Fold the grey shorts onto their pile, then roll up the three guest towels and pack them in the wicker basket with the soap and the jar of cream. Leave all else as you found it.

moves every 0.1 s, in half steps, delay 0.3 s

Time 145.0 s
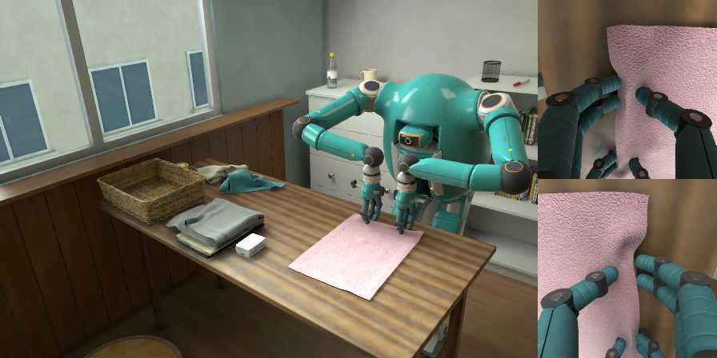C523 R579689597500600499564501577017t500482645i512516647m488517647e525618648 L602688576500600499436499423013t500516645i512487647m488486647e662626531

R495502496t500505500i500494499m500493499 L497504495t500495500i500507499m500506500
Ri500495500 L497504495t500500499i500504498m500507499
Rt500505500i500495500m500495500 Li500504498m500506499
R499504498t500505500i500494500m500494500 L498504497t500494498i500508497m500506497
Rt500501499i500493499 Lt500489496i500511496m500508496
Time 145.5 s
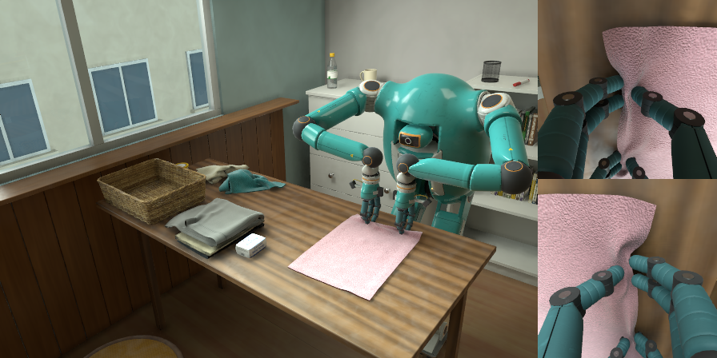C523 R578689596500600499564501577003t500489645i512509647m488510647e525618648 L601688575500600500436500423006t500512646i512488649m488490648e662626531

Rt500500499i500492499m500492499 Lt500486495i500513495m500510495
Rt500504499i500496498m500496498 Lt500486495
Rt500509497i500494497m500494497
Rt500513495i500491495m500492495
R496500501507500496500t500514494i500490495m500490495 L501498497507500496500
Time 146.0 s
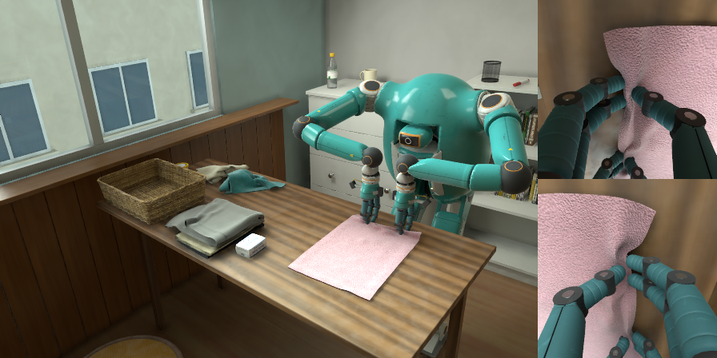C523 R578689596500600499564501577000t500489646i512506648m488506648e526618648 L601688575500600500436500423005t500513646i512490648m488492647e662626531

R496490501518500488500 L498488494516500487500
R494482499524500482500 L497482492522500483500
R495478496525500479500 L496478493524500482500
R496478493525500479500 L496478493525500479500
R495480492526500481500 L493480493525500479500
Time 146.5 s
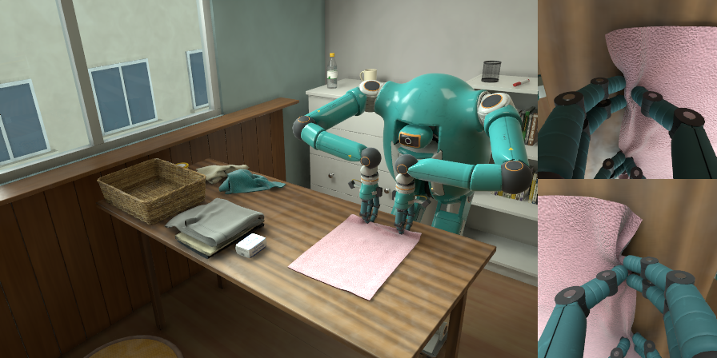C523 R577687596505600507564491576000t500497644i512502645m488502645e526617647 L601686574506600507436509423000t500511646i512493646m488494647e661625530

R491486489524500482500 L491486489524500482500
R488494486523500480500 L488494486524500482500
R487498484525500479500 L486498483525500479500
R487500484526500481500 L485500484525500479500
R487500484526500481500 L486500483523500480500
